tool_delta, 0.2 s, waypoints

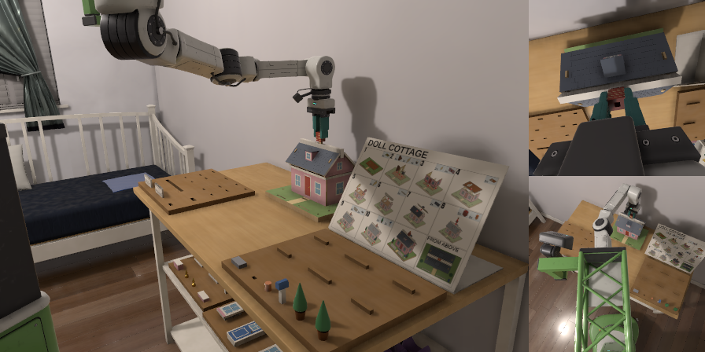R 187 270 1375, 1 100 0, 51 -1 -86, 25. Base. Camera 1314, -1 29 96, 100 3 0

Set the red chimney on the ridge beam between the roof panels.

R500501509500500500475 B500500500
